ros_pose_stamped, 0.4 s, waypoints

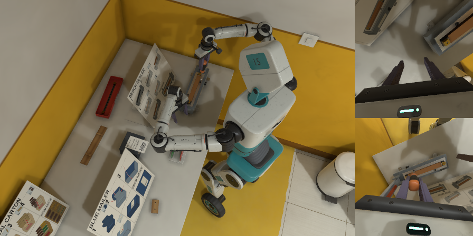R 497 -97 234, 0 0 -100, 5 100 0, 29. L 395 176 77, -15 -11 -98, -7 -99 12, 70. Base. Camera -258 925 1788, 33 -37 -87, -69 -72 4
right_pose: {position: {x: 0.4966, y: -0.0975, z: 0.2338}, orientation: {x: -0.023, y: -1.000, z: 0.001, w: 0.001}}
right_gripper: {position: 0.0285}
left_pose: {position: {x: 0.3950, y: 0.1756, z: 0.0771}, orientation: {x: 0.995, y: -0.037, z: -0.073, w: 0.057}}
left_gripper: {position: 0.0703}
base: {forward: 0.0000, left: 0.0000, turn_left: 0.000}

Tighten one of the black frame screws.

right_pose: {position: {x: 0.4968, y: -0.0975, z: 0.2339}, orientation: {x: 0.399, y: -0.917, z: 0.001, w: 0.001}}
right_gripper: {position: 0.0002}
left_pose: {position: {x: 0.3947, y: 0.1757, z: 0.0770}, orientation: {x: 0.995, y: -0.037, z: -0.073, w: 0.057}}
